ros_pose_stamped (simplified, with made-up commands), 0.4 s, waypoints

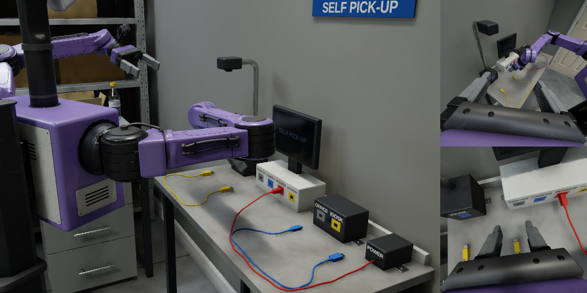R 585 -188 93, 49 -28 -83, -50 -87 0, 50. L 545 162 377, 10 -91 -39, -99 -6 -10, 94. Camera -506 -898 563, 78 55 -30, 58 -81 0
right_pose: {position: {x: 0.5846, y: -0.1884, z: 0.0928}, orientation: {x: 0.923, y: -0.246, z: 0.285, w: 0.075}}
right_gripper: {position: 0.0498}
left_pose: {position: {x: 0.5450, y: 0.1625, z: 0.3772}, orientation: {x: 0.588, y: -0.592, z: 0.430, w: 0.344}}
left_gripper: {position: 0.0940}

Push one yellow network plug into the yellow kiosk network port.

right_pose: {position: {x: 0.6263, y: -0.0213, z: 0.0627}, orientation: {x: 0.916, y: -0.263, z: 0.292, w: 0.083}}
left_pose: {position: {x: 0.5447, y: 0.1626, z: 0.3770}, orientation: {x: 0.588, y: -0.592, z: 0.430, w: 0.344}}
